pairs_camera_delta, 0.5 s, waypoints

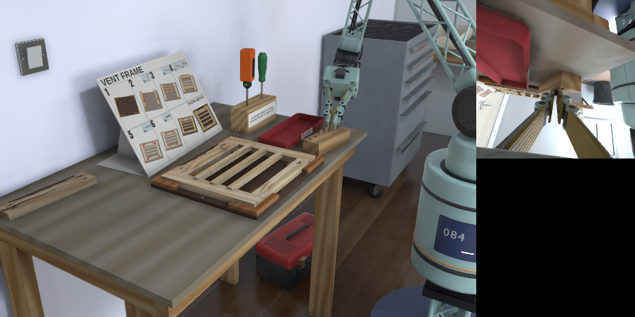R 312 -125 1664, -28 74 -62, 95 12 -29, 7. Camera 627, -1 -91 -40

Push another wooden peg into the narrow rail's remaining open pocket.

position x=-18 y=-47 z=-46 rotation rx=+4.2 ry=+1.3 rz=-3.8 grip=-7
